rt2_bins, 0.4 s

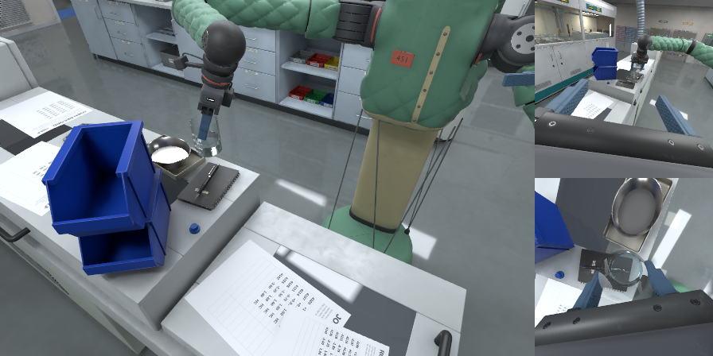R 717 -376 239, 18 -29 -94, -85 -52 -1, 65. L 587 217 419, 38 -92 -11, -92 -37 -13, 110. Camera 1183 103 648, -62 -40 -67, -52 85 -2

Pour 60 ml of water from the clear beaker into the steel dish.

0 123 86 122 162 147 127 128 128 127 128 128 128 128 0
